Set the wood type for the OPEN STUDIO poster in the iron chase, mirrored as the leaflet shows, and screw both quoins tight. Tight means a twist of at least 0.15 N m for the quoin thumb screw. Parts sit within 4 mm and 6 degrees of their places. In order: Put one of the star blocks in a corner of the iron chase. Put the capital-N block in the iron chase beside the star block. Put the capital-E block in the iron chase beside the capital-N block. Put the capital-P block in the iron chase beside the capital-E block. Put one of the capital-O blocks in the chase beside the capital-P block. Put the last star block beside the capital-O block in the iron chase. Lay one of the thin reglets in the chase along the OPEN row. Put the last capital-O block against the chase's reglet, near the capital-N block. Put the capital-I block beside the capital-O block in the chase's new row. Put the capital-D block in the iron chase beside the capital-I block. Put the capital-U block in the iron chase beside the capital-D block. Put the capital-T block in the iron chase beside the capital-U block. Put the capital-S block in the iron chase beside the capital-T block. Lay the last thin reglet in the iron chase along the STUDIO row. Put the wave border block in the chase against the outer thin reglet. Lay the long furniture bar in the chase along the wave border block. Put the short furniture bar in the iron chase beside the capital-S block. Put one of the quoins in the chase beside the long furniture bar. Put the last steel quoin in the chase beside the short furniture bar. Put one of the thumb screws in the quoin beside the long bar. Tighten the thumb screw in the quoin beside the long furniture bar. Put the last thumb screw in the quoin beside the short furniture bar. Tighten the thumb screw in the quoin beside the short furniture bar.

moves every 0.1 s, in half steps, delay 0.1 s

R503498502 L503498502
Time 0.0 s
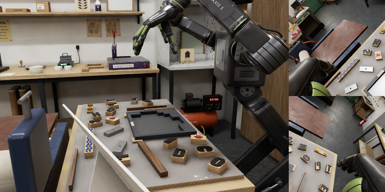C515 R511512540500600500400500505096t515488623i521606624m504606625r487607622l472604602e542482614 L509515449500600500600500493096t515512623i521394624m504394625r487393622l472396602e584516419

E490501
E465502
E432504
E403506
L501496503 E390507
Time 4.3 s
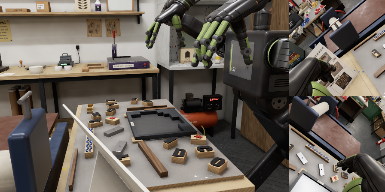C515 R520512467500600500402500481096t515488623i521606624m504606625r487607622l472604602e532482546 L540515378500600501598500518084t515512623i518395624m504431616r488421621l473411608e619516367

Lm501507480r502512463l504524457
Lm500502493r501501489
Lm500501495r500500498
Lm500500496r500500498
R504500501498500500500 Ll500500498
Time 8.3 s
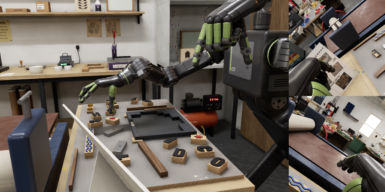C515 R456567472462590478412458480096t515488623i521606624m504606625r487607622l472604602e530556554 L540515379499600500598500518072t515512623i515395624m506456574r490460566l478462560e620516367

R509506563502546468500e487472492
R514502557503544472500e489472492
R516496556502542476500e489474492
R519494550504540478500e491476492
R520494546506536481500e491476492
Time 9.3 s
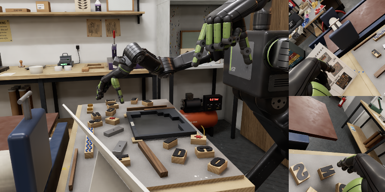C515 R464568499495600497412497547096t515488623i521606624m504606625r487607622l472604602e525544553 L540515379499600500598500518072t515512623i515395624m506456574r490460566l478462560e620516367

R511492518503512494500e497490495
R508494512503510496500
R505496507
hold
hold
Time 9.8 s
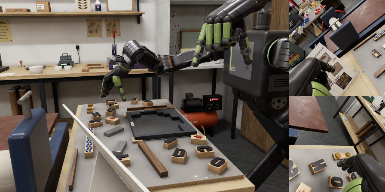C515 R467567503500600500418500557096t515488623i521606624m504606625r487607622l472604602e524542553 L540515379500600500598500518072t515512623i515395624m506456574r490460566l478462560e620516367

hold
hold
R503496505
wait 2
R504498503
Rm500498500
Ri498500500m500481499r500489501l500498501
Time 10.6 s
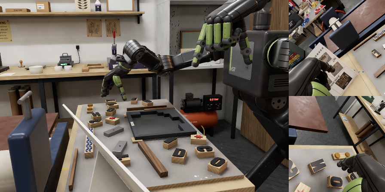C515 R467567503500600500417499556096t515488623i521606624m504606625r487607622l472604602e524542553 L540515379500600500598500518072t515512623i515395624m506456574r490460566l478462560e620516367

Ri496500500m500456485r500458494l502476507
Ri495500500m502446462r502437467l506446496
Rm502461457r503451448l507440468
Ri498500500m502484471l505464455
Rl501490466
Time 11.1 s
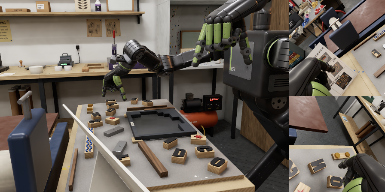C515 R467567503500600500418500557073t515488623i516605624m506547590r489542589l477548596e524542553 L540515379500600500598500518072t515512623i515395624m506456574r490460566l478462560e620516367

Rm500499494
Rt500501500i500499500m500500495r500501495l500501495 Lt500499500i500503501
R493504503496508501500t500512501i500489501l501501497 L502506511502502500500t500488501i500516501
R479514504491518506500t500515501i500487501e498492498 L504520523504504501500t500486501i500516501
R462530507485530514500t500514501i500485501l500500499e499496496 L505538540506506501500t500486501i500512500
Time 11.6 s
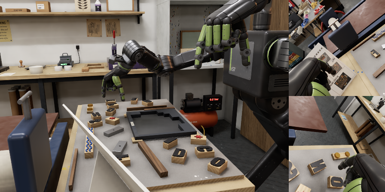C515 R466568503499600498420500560061t515495624i515597625m506544574r490540566l479539560e524542553 L540516380499600501599500517058t515505624i515406626m506456574r490460566l478462560e620516367

R445544510480544519500t500502500i500497500 L506552556508510501500t500493500i500505500
R440550507480550523500t500507500i500492500m500500499r500500499l500500499 L506566568510512502500t500494500i500504500
R442544505481550525500i500496500m501500500r499500500l501500500 L506576574512514502500i500503500l500499499
R452532505485542524500t500508500i500493500m500500499r500500499 L508580579512514500500t500491500i500509500m500500498r500499499l501499498
R467516504490530519500t499500500i500499500m500500501r500500501 L507580581514514501500t500496500i500504500m500500499r500499500l501500499
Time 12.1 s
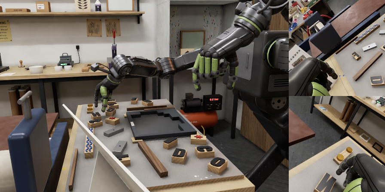C515 R450579504477596487450500587041t515508624i515585625m507544574r490540566l479539559e525544546 L541533396499600510600500506041t515493624i515416625m506456574r490460566l478461560e629518368

R481504503494518511500t499500500 L505580580514514501500t499500500i500498500m500500501r500500501
R493498503t500499500 L505582580514514501500t500503500m500500501l500500501
L505582580512514500500
R502498502 L507582581512514500500
L505586580514516501500
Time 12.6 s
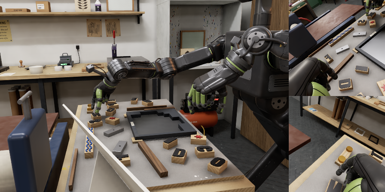C515 R446580504470594486460501592040t515509624i515584625m506544575r490540566l479539560e526544541 L542556418502598521600500493040t515491624i515416625m506456574r490460566l479461560e633519368

L505592580514516499500
L507586574513514498500
L504568564510510500500
L505544552508508499500
L503524537504506499500
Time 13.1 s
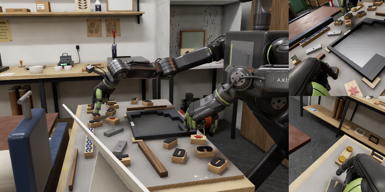C515 R446581504470594486460501592040t515509624i515584625m506544575r490540566l479539560e526544541 L543578437506594532598500481040t515491624i515416625m506456574r490460566l479461560e624525367

L502510521502504500500
L502502511
hold
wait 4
L502496502
hold
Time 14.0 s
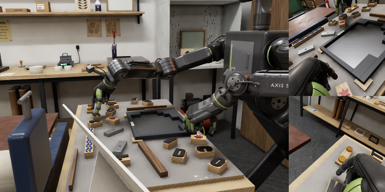C515 R446581504470594486460501592040t515509624i515584625m506544575r490540566l479539560e526544541 L544580441507594534598500478040t515491624i515416625m506456574r490460566l479461560e620527367

hold
hold
L503500507500498500500
L504506511502498500500
L506514513502498500500
L504520509
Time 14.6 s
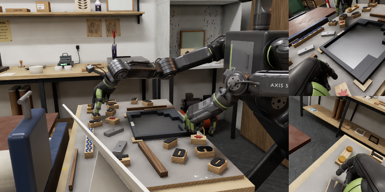C515 R446581504470594486460501592040t515509624i515584625m506544575r490540566l479539560e526544541 L544580442507594534598500479040t515491624i515416625m506456574r490460566l479461560e620528367

L503522507
L502520502
L502516502
L502510502
hold
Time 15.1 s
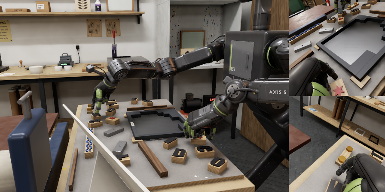C515 R446581504470594486460501592040t515509624i515584625m506544575r490540566l479539560e526544541 L544586443507594535598500480040t515491624i515416625m506456574r490460566l479461560e619529368

hold
hold
L502500502t500489500i500511500
L502502502t500495500i500505500r500500499l500500499
L502502502t500496500i500503500l500501500
Lt500499500i500503500
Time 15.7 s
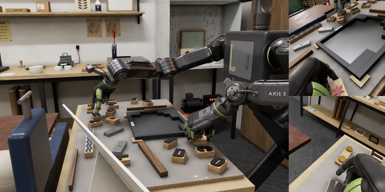C515 R446581504470594486460501592040t515509624i515584625m506544575r490540566l479539560e526544541 L544587443507594535598500480032t515486625i515421626m506456574r490460566l479461560e619530368

Lt500493499i501509499m500500498r500500499l500500499
Lt500487498i501514498m500500497r500500497l501500497
Lt501486498i501514498m500500497
L502496502t501485498i501515498m500500497r500500497l501499497
L502486502m500500497r500500497
L502472502t501485498m500500497r500500497l501500498
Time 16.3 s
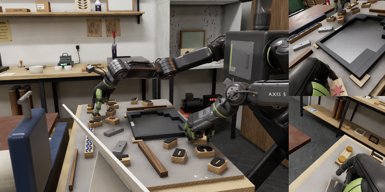C515 R446581504470594486460501592040t515509624i515584625m506544575r490540566l479539560e526544541 L544588443507594535598500480029t515484624i515424625m506456570r490460563l479461556e619530368

L502460502i502515497m500500497r500500497l500500498
L498454502500498500500
L482454509500494500500m500500497r500499497l500499498e480490498
L460460517500490500500
L434476524500484500500m500500497l500499498
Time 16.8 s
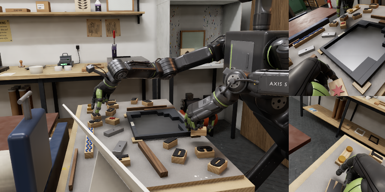C515 R446581504470594486460501592040t515509624i515584625m506544575r490540566l479539560e526544541 L544579443506594535598500481029t515485624i515424625m506456566r491460559l479460553e618527367

L415492531500476500500m500499498r499499499
L399500538500472500500
L393502541500470500500
L401508539500472500500r500498499l500499500
L417512533498476502500
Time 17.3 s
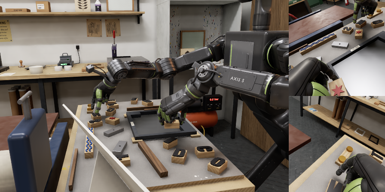C515 R446581504470594486460501592040t515509624i515584625m506544575r490540566l479539560e526544541 L519576452500593536600499503030t515485624i515424625m506455563r490459557l479459551e592535374

L438512525498480502500
L458510517500486502500
L480506509
hold
hold
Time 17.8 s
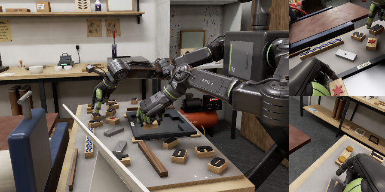C515 R446581504470594486460501592040t515509624i515584625m506544575r490540566l479539560e526544541 L503579457494594535598500518030t515485624i515424625m506455563r490457556l478458551e577540383

hold
hold
R503508505500500502500 L499510504498500500500
R505518505 L499522504
R505526507 L499528504498500502500
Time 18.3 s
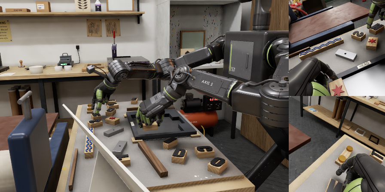C515 R446582504469594486460500592040t515509624i515584625m506544575r490540566l479539560e526545542 L503581458494594534598500518030t515485624i515424625m506455563r490457556l478458551e577540383

R503526505 L500526502e499508504
R503520505 L502520502
R504510503 L502512500
L503506494
R502498502 L504500491
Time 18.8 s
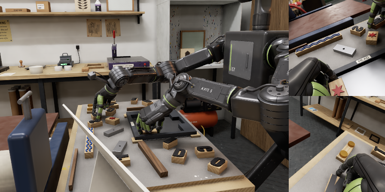C515 R447587505469594486460500592040t515509624i515584625m506544575r490540566l479539560e527548542 L503587458493594533598501518030t515485624i515424625m506455563r490457556l478458551e577543384

hold
hold
hold
R502502500t500506500i500494500 L504498503500498502500t501488498i501511498
R502504500t500501500i500498500 L504498503499498504500t500496500i500504500
Rt500506500i500493500m500500498r500500498l500500499 L504498501499500506500t500501500i500499500
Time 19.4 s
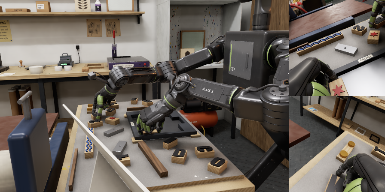C515 R446588505469594486460500592039t515510624i515583625m506544575r490540566l479539560e527548542 L503587456493594533598501519030t515485624i515424625m506455563r490457556l478458551e579543383

Rt500504500m500500499r500500499l499500500 L504496501499498508500t500504500i500497500
Ri500495500 L506492503498498512500
Rt500500499i500499500m500500501r500500501 L506490503497498516500
Rt500506499i500494499m500500499r500500499l501500499 L506490501496496524500t499500500i500499500m500500502r500501501l500501501
R502496502t501512499i501488498m500500497r500500497l501501497 L504490503495494526500t500499500i500499500m500501505r500501502l500500502
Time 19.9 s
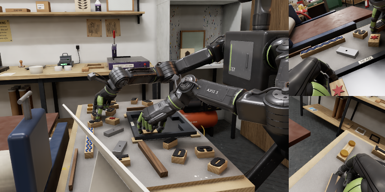C515 R446588505469594486460500592032t515514625i515577625m506544573r490540565l478539559e527548542 L504586456485594532598509519035t515488624i515421625m506455563r490457556l478458551e581544382

R502484502t501514499i501486498 L494492501497496518500m500500506r500502506l500500503
R502472502m500500497r500500497l501500497 L482496499t500499500m500500506r500501504l500501503
R502460502t501515498i502485498m500500497r500500497l501500498 L478498496m500501505
R506454501500496500500m500500497l500500498 L482498497m500501503r500500502l500500502
R518450491500488500500m500500497r500500497l500500498e494486521 L488498498l501500502
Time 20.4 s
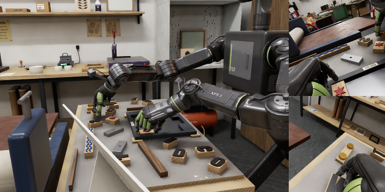C515 R447585505469594486460500592030t515515624i515576625m506544570r490540562l479539556e527546542 L501584456471591529595523522035t515488624i515420625m506456570r490459561l478459555e582547382

R534452480500478500500 Lr500500502
R556468464500462500500i501485497m500500497r500501497l500501498 L506494503r500500502
R572486452500450500500 L513490505l500501501
R584496444500442500500m500500497l500501498 L511482504t500498500e499486496
R593498438500436500500m500501498r499501499 L508472499498500500500m500500501r500501501l500500501
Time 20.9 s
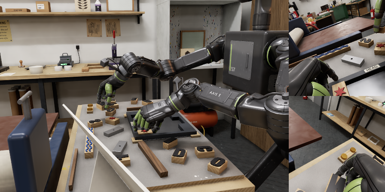C515 R456574498472594480441500581030t515515624i516576625m506544565r490540558l479540553e526548551 L499584455471591529595523522035t515488624i515420625m506457572r490459564l479460557e581547383

R596498432500432498500e508518534 L519460487495500495500l500500501
R596500430500430498500e505514525 L533456474492500490500m500500501r500500501
R596502430500430498500r500502499l500501499e507514518 L553464457486500487500m500500501r500500501l500500501
R594508432498434500500e508514512 L567476443483502483500
R585514438498440500500 L580486431480502478500
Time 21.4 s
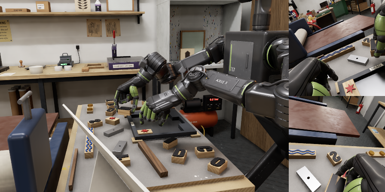C515 R483574479491594468404500527030t515515624i515576625m506545563r490542556l478541551e529554559 L507575449476594523596519521034t515487624i515420625m506457574r490460565l478460559e585539378

R571520448500448498500 L587494427478500476500l501501501
R552518461498462498500 L582498432478500478500
R537516474498474500500 L568498441481502480500
R518510489498486500500 L550500459486502485500
L535498474490500490500
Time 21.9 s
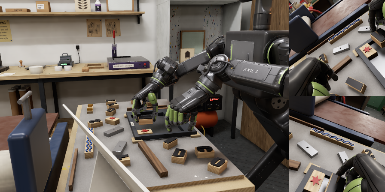C515 R501579466505594467401500485030t515515624i515576625m506545563r490543556l478542550e530557559 L528574430495600506598504518034t515487624i515420625m506457574r490460566l479461560e602530370

L519498487
hold
hold
L502498502
R504498501
R506508499500498500500
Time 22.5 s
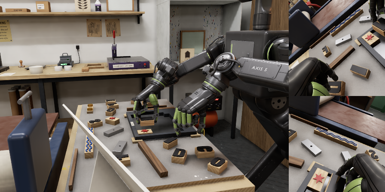C515 R501580465506594466401500483030t515515624i515576625m506545563r490543556l478542550e531557560 L533574426499600501598500518034t515487624i515420625m506457574r490460566l479461560e606528369

R507520497
R504528499500498502500
R504528503
R502520502
R502512500
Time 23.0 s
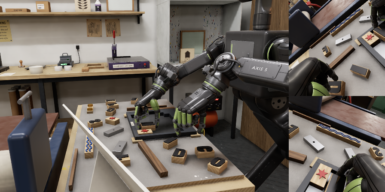C515 R502585464506594467402500481030t515515624i515576625m506545563r490543556l478542550e532560560 L533574426499600501598500518034t515487624i515420625m506457574r490460566l479461560e606528369

R503504496
R503500493
hold
hold
hold
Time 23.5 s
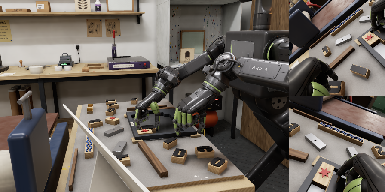C515 R503587463506594466402500481030t515515624i515576625m506545563r490543556l478542550e533561559 L533574426499600501598500518034t515487624i515420625m506457574r490460566l479461560e606528369

R502498500500500502500t501508499i501493499
R504498501499502504500t499500500i500499500
R504496501499502506500t500498500i500502500
R504496503499500508500t500497500i500503500
R506494503498502512500
R506490503497504518500e501502506
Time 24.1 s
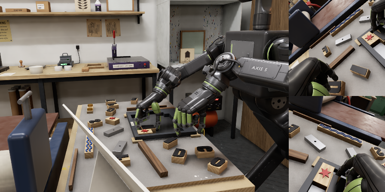C515 R503587463502594466402496482034t515513624i515578625m506545563r490543556l478542550e533562559 L533574426499600501598500518034t515487624i515420625m506457574r490460566l479461560e606528369

R506488503496504524500t500501500i500501500m500499505r500498504l500498504
R502490502495504526500i500501500m500499507r500499504l500499503
R492494501497504518500i500501500m500499507r500497504l501498505
R482496497m500500505r500499505l501499504
R478496496l501499504
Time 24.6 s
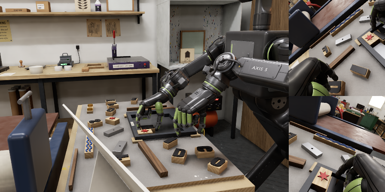C515 R502585463484591463404477486034t515513624i515580625m506543570r490541560l478540554e534563560 L533574426499600501598500518034t515487624i515420625m506457574r490460566l479461560e606528369

R482498497r500500502
R488498498r500500501
hold
R506494503
R513492505t501503500
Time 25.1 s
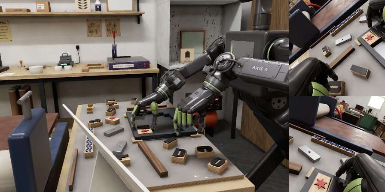C515 R498585462483591463404477486037t514510624i515580625m506544572r490540564l479539558e534563559 L533574426499600501598500518034t515487624i515420625m506457574r490460566l479461560e606528369

R511482504t501503500
R507472505500498500500t500501500m500500501r500500501
R500460520502492500500l500500501e486474520
R494456542504486499500m500500501r500500501e485464546
R490466567507478497500m500500501r500500501e494464576
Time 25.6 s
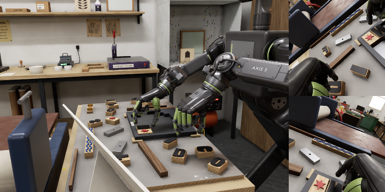C515 R500581463484591463404477485034t515513624i515580625m506544573r490540565l479539558e532560561 L533574426499600501598500518034t515487624i515420625m506457574r490460566l479461560e606528369

R488482587509470496500e506464601
R485492601511464496500e517462617
R486496609513460498500e527454619
R485496613513460498500
R485494615513460498500
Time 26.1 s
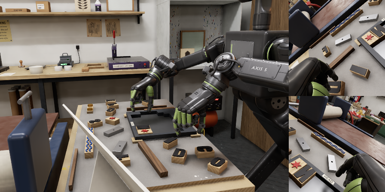C515 R496575487496595469412482455034t515513624i515580625m506544574r490540566l478539559e535550587 L533574426500600501598500518034t515487624i515420625m506457574r490460566l479461560e606528369

R485496615512458500500
R485498613514458503500
R485496613514460503500
R485496613514458503500
R487496612513458505500
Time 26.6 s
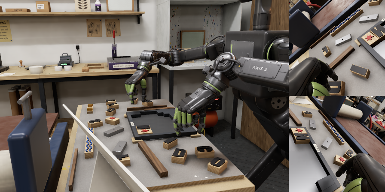C515 R492575518504598482435489425034t515513624i515580625m506544574r490540566l478539559e546538609 L533574426499600501598500518034t515487624i515420625m506457574r490460566l479461560e606528369

R488500610511458506500
R487504612511458506500
R490508610513458506500
R492512598511462508500
R493518584509468508500
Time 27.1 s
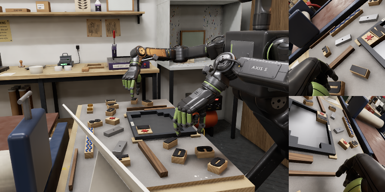C515 R488576548504600494469496405034t515513624i515580625m506544574r490540566l478539559e553535616 L533574426499600501598500518034t515487624i515420625m506457574r490460566l479461560e606528369

R495520562507478505500e502498502
R496516542506484503500e498496500
R498508522
hold
hold
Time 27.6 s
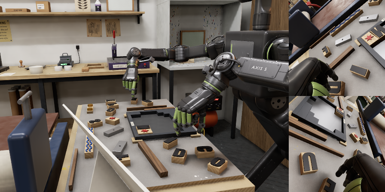C515 R486580564500600499488500401034t515513624i515580625m506544574r490540566l478539559e555535617 L533574426499600501598500518034t515487624i515420625m506457574r490460566l479461560e606528369

hold
hold
hold
R503498496
hold
hold
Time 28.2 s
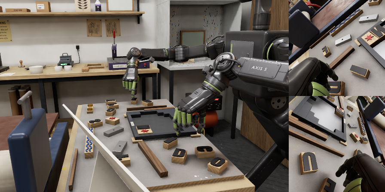C515 R486580563500600500487500401034t515513624i515580625m506544574r490540566l478539559e554535617 L533574426499600501598500518034t515487624i515420625m506457574r490460566l479461560e606528369

hold
R502508500t500496500i500504500
R502518500502498500500
R502526502
R502526502
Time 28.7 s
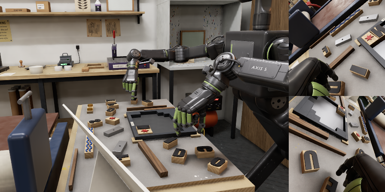C515 R486583564500600501488501401039t515510624i515584625m506544574r490540566l478539559e554536617 L533574426499600501598500518034t515487624i515420625m506457574r490460566l479461560e606528369

R502520500i500501500
R502512498
hold
hold
hold
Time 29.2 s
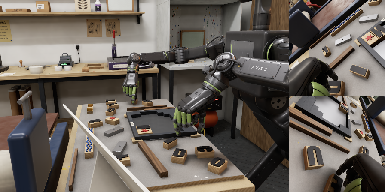C515 R486588564500600501488501401040t515509624i515585625m506544574r490540566l478539559e555537617 L533574426499600501598500518034t515487624i515420625m506457574r490460566l479461560e606528369

R502500500t500511500i500489500
R502502500t500505500i500495500
R502502500i500497500
Rt500501500i500497500
Rt501507499i501491499m500500499r500500499l500500499
Rt501512498i501486498m500500497r500500497l501500497
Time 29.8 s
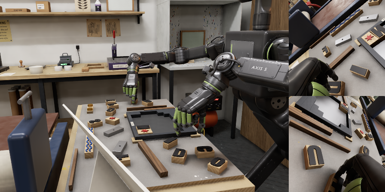C515 R486588564500600501488501401032t515514624i515578625m506544574r490540566l478539559e555537617 L533574426499600501598500518034t515487624i515420625m506457574r490460566l479461560e606528369

Rt501514498i501486498
R502496500t501515498i502485498m500500497r500500497l501501497
R502484498m500500497r500500497
R502470498m500500497l500501498
R502460500i501485497m500500497r500500497l500500498
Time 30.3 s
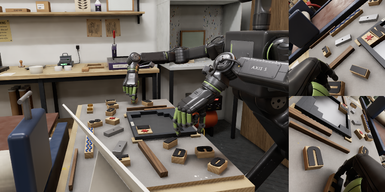C515 R486586564500600501488501401030t515515624i516576625m506544569r490540561l479540555e555537617 L533574426499600501598500518034t515487624i515420625m506457574r490460566l479461560e606528369

R503454496
R506450479500508500500m500500497r500501497l500501498
R508452459500516500500
R512464435500526500500t501516498m500500497l500501498
R516478413500534500500i501486498m500501498r500501499l500501499e493490497
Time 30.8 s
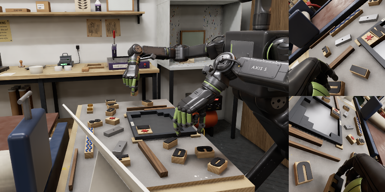C515 R487575558500600501480501402030t515515624i515576625m506544565r490541557l478541552e554534617 L533574426499600501598500518034t515487624i515420625m506457574r490460566l479461560e606528369

R519490398500540500500
R521496388498544502500
R522500382498546502500t501515498i502485497r499501499
R522498382500548500500
R522498382500548500500
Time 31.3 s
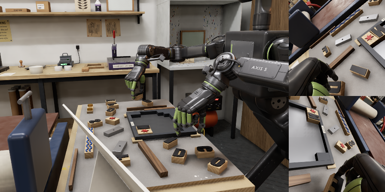C515 R492574529500600501444501417030t515516624i515576625m506545563r490542556l478542551e549534613 L533574426499600501598500518034t515487624i515420625m506457574r490460566l479461560e606528369

R520498384498548500500
R520498384498548500500
R522498384500548502500
R521502386500548502500e443512371
R521510388500546500500e454510363
